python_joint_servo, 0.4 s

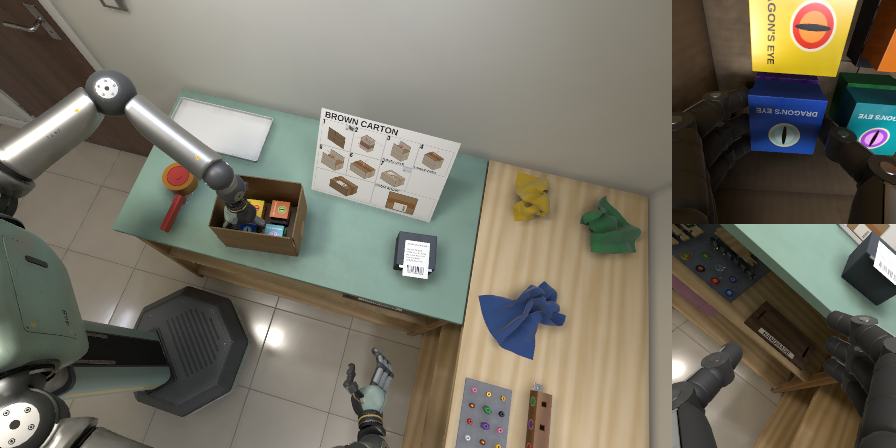R joints 68 53 -97 42 -31 60 95, 657 -428 89, 38 74 -56, 88 -10 46, 70, tips 0 -45 145, 23 43 147, 0 43 146, -23 43 147. L joints 98 21 -123 92 -55 12 -54, 524 96 78, -7 -10 -99, 81 -58 0, 52, tips 0 36 145, 23 -34 147, 0 -34 147, -23 -34 147. Torso joints 805. Base. Camera 583 -397 1224, 16 31 -94, 88 -47 0
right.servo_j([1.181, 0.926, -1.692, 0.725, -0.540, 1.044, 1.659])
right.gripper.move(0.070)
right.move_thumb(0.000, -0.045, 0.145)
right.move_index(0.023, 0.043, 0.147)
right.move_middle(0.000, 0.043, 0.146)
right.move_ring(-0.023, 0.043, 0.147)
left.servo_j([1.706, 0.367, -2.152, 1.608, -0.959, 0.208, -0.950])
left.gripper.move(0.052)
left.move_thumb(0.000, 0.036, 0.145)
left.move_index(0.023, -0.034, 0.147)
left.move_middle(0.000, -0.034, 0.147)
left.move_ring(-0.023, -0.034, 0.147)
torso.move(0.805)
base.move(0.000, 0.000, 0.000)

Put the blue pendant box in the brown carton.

right.servo_j([1.181, 0.923, -1.694, 0.720, -0.540, 1.046, 1.660])
right.gripper.move(0.071)
right.move_index(0.023, 0.042, 0.146)
left.servo_j([1.684, 0.361, -2.159, 1.590, -0.945, 0.196, -0.959])
left.gripper.move(0.037)
left.move_thumb(0.000, 0.026, 0.143)
left.move_index(0.023, -0.028, 0.146)
left.move_middle(0.000, -0.029, 0.146)
left.move_ring(-0.023, -0.029, 0.146)
